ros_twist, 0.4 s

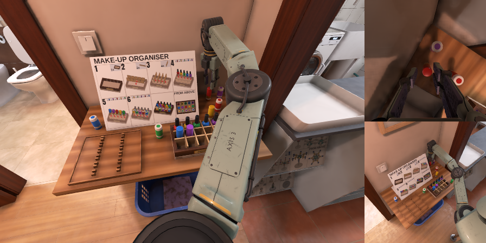R 909 -132 104, 9 -11 -99, -74 -67 0, 37. Base. Camera 238 1 476, 72 1 -70, 1 -100 0

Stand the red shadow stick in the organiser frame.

twist: {linear: {x: -0.010, y: -0.002, z: -0.063}, angular: {x: 0.00, y: 0.00, z: 0.00}}
gripper: {position: 0.037}
cmd_vel: {linear: {x: 0.000, y: 0.000}, angular: {z: 0.000}}
